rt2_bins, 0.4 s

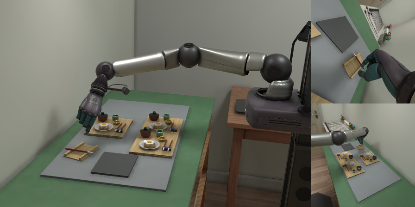R 740 212 91, 32 4 -95, -17 98 -2, 4, tips 15 33 124, 16 60 125, 7 44 74, -10 41 66, -21 39 59. Base. Camera 211 1467 689, 20 -92 -34, -98 -22 3

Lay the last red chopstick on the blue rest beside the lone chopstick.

0 160 159 104 133 118 90 244 128 128 128 128 128 128 128 128 128 128 128 128 128 128 128 128 128 128
